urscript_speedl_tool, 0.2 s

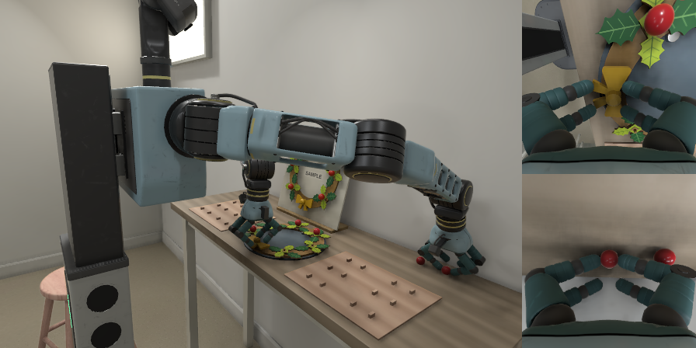R 474 400 728, 23 96 18, -62 0 78, 17, tips 19 -16 109, 19 17 109, -19 16 109, -19 -16 109. L -11 387 830, -4 100 -1, 85 4 52, 31, tips 19 22 108, 19 -25 110, -19 -25 109, -19 23 108. Base. Camera 397, 0 22 98, 100 -1 0

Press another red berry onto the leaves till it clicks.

speedl(in_tool([-0.002, 0.004, -0.011, 0.00, 0.00, 0.00]), a=5) # right
rq_move(228) # right
set_thumb([0.000, -0.006, 0.001]) # right
set_index([0.000, 0.007, 0.001]) # right
set_middle([0.000, -0.012, 0.000]) # right
set_ring([0.000, 0.012, 0.000]) # right
speedl(in_tool([0.024, 0.000, -0.088, 0.00, 0.00, 0.00]), a=5) # left
rq_move(173) # left
set_thumb([0.000, 0.006, 0.005]) # left
set_index([0.000, 0.000, 0.000]) # left
set_middle([0.000, 0.000, 0.000]) # left
set_ring([0.000, 0.005, 0.004]) # left
set_base([0.000, 0.000, 0.00])
